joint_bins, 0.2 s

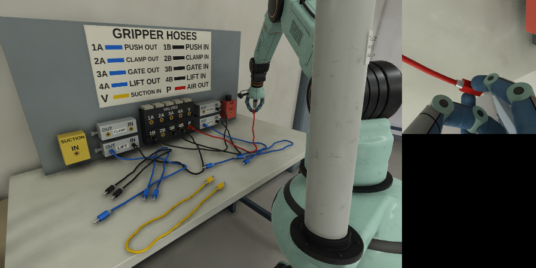R joints 37 44 80 -1 30 15, 509 -424 106, 21 -26 -94, 60 -72 34, 19, tips 0 27 100, 13 4 145, -10 5 145. Torso joints 282. Base. Camera -160 485 413, 72 -58 -37, -63 -78 -1

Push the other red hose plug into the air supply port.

127 120 129 160 134 54 8 128 128 128 128 128 128 128 128 128 128 128 128 128
